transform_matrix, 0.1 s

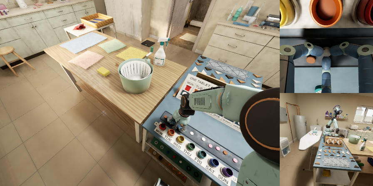R 402 236 8, -1 0 -100, 54 84 0, 14, tips 0 -15 132, 14 8 132, -12 7 132. Base. Camera 38 256 665, 51 38 -77, 60 -80 0
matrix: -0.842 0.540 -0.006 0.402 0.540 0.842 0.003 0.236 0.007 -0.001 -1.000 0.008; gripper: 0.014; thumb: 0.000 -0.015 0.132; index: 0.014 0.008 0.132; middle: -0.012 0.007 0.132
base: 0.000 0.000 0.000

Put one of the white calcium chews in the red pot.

matrix: -0.842 0.540 -0.006 0.402 0.540 0.842 0.003 0.236 0.007 -0.001 -1.000 0.010; gripper: 0.000; thumb: 0.000 -0.011 0.130; index: 0.008 0.005 0.129; middle: -0.006 0.004 0.129
